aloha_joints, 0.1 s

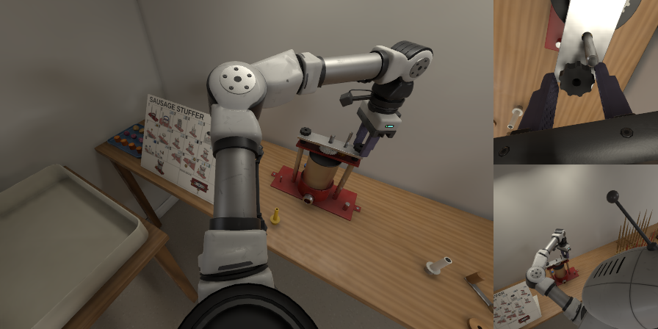R joints -10 116 92 85 64 90 -163, 691 -315 251, -1 0 -100, 100 -3 -1, 39. Torso joints 600. Base. Camera 251 1 615, 71 1 -70, 1 -100 0
[-0.179, 2.021, 1.603, 1.486, 1.114, 1.579, -2.840, 0.35, 0.600, 0.000, 0.000, 0.000]

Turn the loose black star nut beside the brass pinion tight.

[-0.179, 2.021, 1.603, 1.486, 1.114, 1.579, -2.840, 0.00, 0.600, 0.000, 0.000, 0.000]
